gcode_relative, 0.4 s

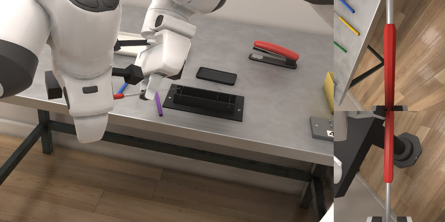R 549 -51 129, -65 1 -76, 65 53 -55, 16. L 462 51 138, 39 31 -86, -67 -54 -50, 8. Camera -57 -245 516, 81 20 -56, 29 -95 8

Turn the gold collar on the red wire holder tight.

T1 G91 G1 X0.0 Y-0.4 Z0.0 A10.6 B-12.8 C-0.9 S16.0
T2 G91 G1 X2.1 Y0.5 Z0.6 A-10.3 B12.6 C-0.9 S0.0
